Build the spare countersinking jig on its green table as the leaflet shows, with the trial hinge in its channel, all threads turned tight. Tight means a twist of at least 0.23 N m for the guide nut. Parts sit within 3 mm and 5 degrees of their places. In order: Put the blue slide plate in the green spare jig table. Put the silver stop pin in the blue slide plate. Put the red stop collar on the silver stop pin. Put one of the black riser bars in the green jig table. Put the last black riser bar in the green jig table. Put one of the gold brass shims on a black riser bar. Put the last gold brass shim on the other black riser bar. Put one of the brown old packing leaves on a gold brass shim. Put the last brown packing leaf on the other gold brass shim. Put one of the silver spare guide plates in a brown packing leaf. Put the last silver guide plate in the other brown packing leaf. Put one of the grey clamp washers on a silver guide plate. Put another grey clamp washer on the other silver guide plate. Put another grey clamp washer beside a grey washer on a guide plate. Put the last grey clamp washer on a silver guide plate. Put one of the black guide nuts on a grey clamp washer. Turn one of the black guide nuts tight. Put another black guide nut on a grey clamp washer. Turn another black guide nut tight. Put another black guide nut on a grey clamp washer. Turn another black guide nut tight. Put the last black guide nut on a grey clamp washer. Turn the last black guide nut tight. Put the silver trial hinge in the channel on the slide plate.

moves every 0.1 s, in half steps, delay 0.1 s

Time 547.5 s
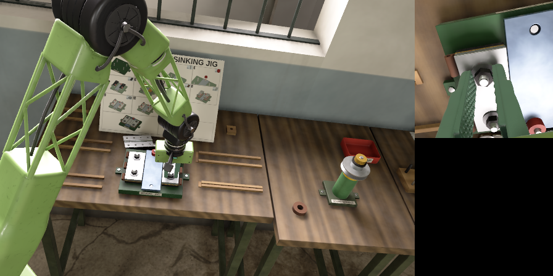C543 R505743457500600500400500492025e463582410

R500500500500500500500
R500488502
R496470504
R485462519500490500500
R470468540498474500500
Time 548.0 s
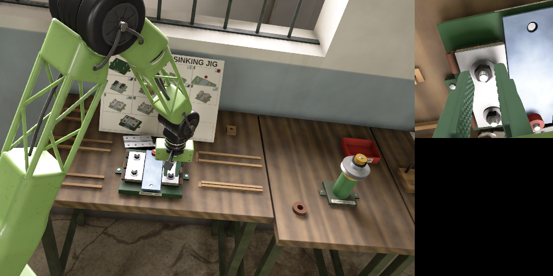C543 R504740457500600500400500493024e461581409

R457480557498454502500
R450490563498434504500
R446496567498424504500
R444500569498420504500
R444500569500420504500
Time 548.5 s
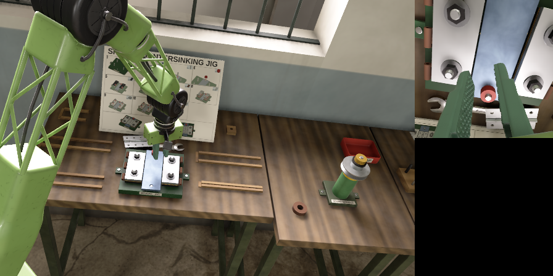C543 R493735471499600498414498448024e453581414

R446502571500422506500
R446502569500422506500
R446500567500422506500
R449500561502422506500
R455502555502420508500
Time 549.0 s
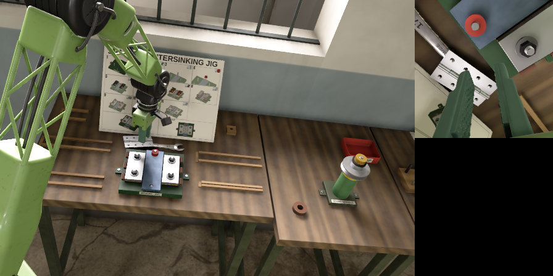C543 R478735489497600496472495404024e446584425

R466500544502430506500
R476500531500448504500
R485500517500468504500
hold
hold
